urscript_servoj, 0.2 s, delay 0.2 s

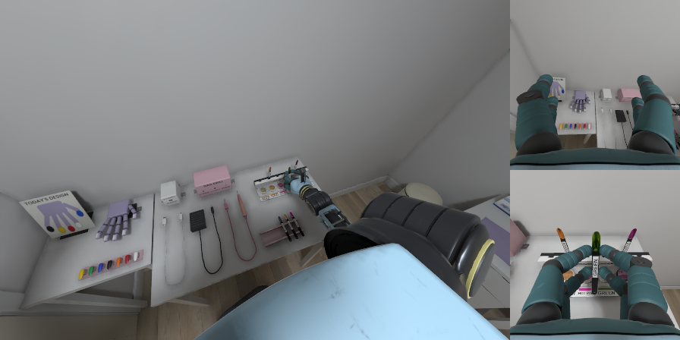R joints -32 15 17 108 9 -15 102, 434 -434 924, 88 -24 -41, -25 -97 2, 8, tips 19 -11 131, 19 14 131, -19 12 131, -19 -12 131. L joints 8 40 40 142 71 -88 104, 436 317 1331, 88 -31 -37, -28 -95 14, 112, tips 19 66 131, 19 -66 131, -19 -66 131, -19 66 131. Torso joints 840. Base. Head -33 50. Camera 116 -41 1536, 54 -35 -76, -54 -84 0
servoj([-0.5647, 0.2563, 0.3043, 1.8931, 0.1583, -0.2675, 1.7872]) # right
rq_move(236) # right
set_thumb([0.019, -0.011, 0.131]) # right
set_index([0.019, 0.014, 0.131]) # right
set_middle([-0.019, 0.012, 0.131]) # right
set_ring([-0.019, -0.012, 0.131]) # right
servoj([0.1355, 0.7043, 0.6980, 2.4844, 1.2439, -1.5331, 1.8106]) # left
rq_move(0) # left
set_thumb([0.019, 0.066, 0.131]) # left
set_index([0.019, -0.066, 0.131]) # left
set_middle([-0.019, -0.066, 0.131]) # left
set_ring([-0.019, 0.066, 0.131]) # left
set_torso([0.840])
set_base([0.000, 0.000, 0.0000])
set_head([-0.5684, 0.8698])

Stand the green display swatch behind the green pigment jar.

servoj([-0.3307, 0.3226, 0.2659, 1.4523, 0.1860, 0.3253, 1.7785]) # right
rq_move(242) # right
set_thumb([0.019, -0.010, 0.131]) # right
set_index([0.019, 0.012, 0.130]) # right
set_middle([-0.019, 0.011, 0.131]) # right
set_ring([-0.019, -0.011, 0.131]) # right
set_base([0.000, 0.000, -0.0002])
